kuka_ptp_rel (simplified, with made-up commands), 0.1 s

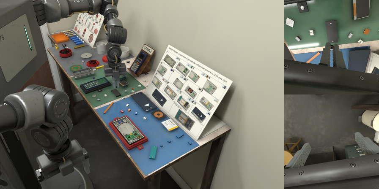R joints 110 51 -121 131 -70 0 -146, 400 -329 178, 0 0 -100, 73 69 0, 110. L joints 86 51 -111 122 -70 -15 89, 399 327 70, 0 0 -100, 94 34 0, 8. Torso joints 785. Base. Camera 666 -714 797, -10 80 -60, 99 12 0

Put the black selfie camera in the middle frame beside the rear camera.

R: PTP_REL {A1 -0.12, A2 -0.08, A3 -0.02, A4 -0.13, A5 0.05, A6 -0.06, A7 -0.05}
L: PTP_REL {A1 -0.24, A2 -4.01, A3 0.47, A4 -0.89, A5 -0.54, A6 0.29, A7 4.55}
L: GRIP(5.5)
